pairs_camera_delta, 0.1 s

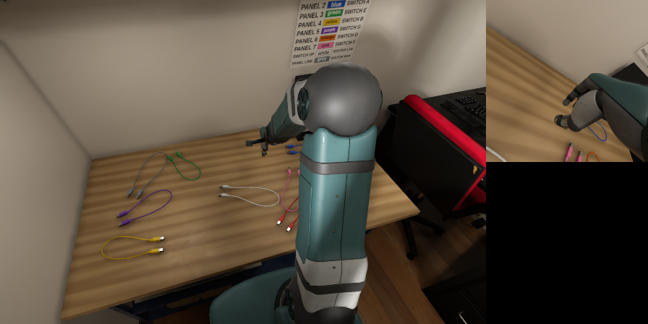R 79 -48 885, -4 63 78, -2 -78 63, 14, tips 15 27 124, 15 67 126, 6 43 74. Base. Head -15 49. Camera 1562, 0 -66 -75

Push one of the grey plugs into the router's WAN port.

position x=-65 y=+11 z=+0 rotation rx=+0.0 ry=-4.8 rz=-7.8 thumb thumb_x=+0 thumb_y=+0 thumb_z=+0 index index_x=+0 index_y=-1 index_z=-1 middle middle_x=+0 middle_y=+0 middle_z=+0 | base forward=+0 left=+0 turn_left=+0.0
